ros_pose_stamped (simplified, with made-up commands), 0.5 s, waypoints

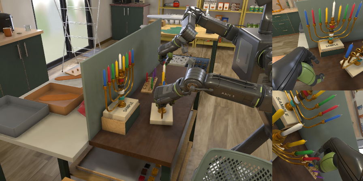R 492 -81 1095, 1 -40 -92, 100 0 1, 0, tips 15 36 124, 17 56 125, 7 45 63, -11 43 56, -22 42 51. L 504 328 1071, -9 -50 -86, -99 17 0, 20, tips 15 -23 124, 15 -71 126, 7 -43 74, -10 -40 66, -22 -39 60. Base. Camera 570 1166 1542, 6 -89 -45, -100 -6 0
right_pose: {position: {x: 0.4922, y: -0.0810, z: 1.0951}, orientation: {x: 0.695, y: 0.690, z: -0.140, w: 0.147}}
right_gripper: {position: 0.0001}
right_thumb: {thumb_x: 0.0152, thumb_y: 0.0357, thumb_z: 0.1239}
right_index: {index_x: 0.0166, index_y: 0.0564, index_z: 0.1251}
right_middle: {middle_x: 0.0068, middle_y: 0.0451, middle_z: 0.0627}
right_ring: {ring_x: -0.0105, ring_y: 0.0434, ring_z: 0.0556}
right_little: {little_x: -0.0219, little_y: 0.0419, little_z: 0.0507}
left_pose: {position: {x: 0.5041, y: 0.3279, z: 1.0711}, orientation: {x: 0.621, y: -0.738, z: 0.168, w: 0.201}}
left_gripper: {position: 0.0196}
left_thumb: {thumb_x: 0.0148, thumb_y: -0.0226, thumb_z: 0.1242}
left_index: {index_x: 0.0150, index_y: -0.0709, index_z: 0.1257}
left_middle: {middle_x: 0.0067, middle_y: -0.0435, middle_z: 0.0738}
left_ring: {ring_x: -0.0097, ring_y: -0.0402, ring_z: 0.0657}
left_little: {little_x: -0.0216, little_y: -0.0389, little_z: 0.0597}
base: {forward: 0.0000, left: 0.0000, turn_left: 0.000}

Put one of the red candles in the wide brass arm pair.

right_pose: {position: {x: 0.4919, y: -0.0810, z: 1.0939}, orientation: {x: 0.694, y: 0.691, z: -0.140, w: 0.146}}
right_gripper: {position: 0.0137}
right_thumb: {thumb_x: 0.0148, thumb_y: 0.0266, thumb_z: 0.1240}
right_index: {index_x: 0.0153, index_y: 0.0666, index_z: 0.1253}
right_middle: {middle_x: 0.0068, middle_y: 0.0441, middle_z: 0.0672}
right_ring: {ring_x: -0.0105, ring_y: 0.0419, ring_z: 0.0591}
right_little: {little_x: -0.0219, little_y: 0.0404, little_z: 0.0542}
left_pose: {position: {x: 0.5041, y: 0.3279, z: 1.0712}, orientation: {x: 0.621, y: -0.738, z: 0.168, w: 0.201}}
left_gripper: {position: 0.0193}
left_thumb: {thumb_x: 0.0150, thumb_y: -0.0227, thumb_z: 0.1243}
left_index: {index_x: 0.0154, index_y: -0.0713, index_z: 0.1249}
left_middle: {middle_x: 0.0066, middle_y: -0.0439, middle_z: 0.0735}
left_ring: {ring_x: -0.0097, ring_y: -0.0402, ring_z: 0.0655}
left_little: {little_x: -0.0214, little_y: -0.0388, little_z: 0.0596}
